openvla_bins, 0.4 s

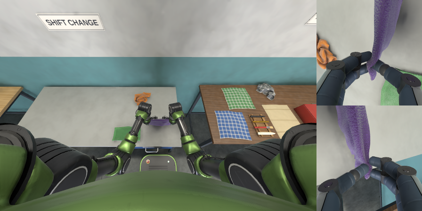R 115 119 935, 0 14 99, 1 -99 14, 0, tips 0 -9 143, 12 8 146, -12 7 145. L -89 119 934, 0 14 99, -1 99 -14, 0, tips 0 11 143, 12 -3 146, -12 -4 145. Base. Head 0 60. Camera 1822, 0 -50 -87

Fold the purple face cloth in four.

128 127 127 129 128 128 0 128 128 128 128 128 128 128 128 128 127 127 127 129 127 128 0 128 128 128 128 128 128 128 128 128 128 128 128 128 128
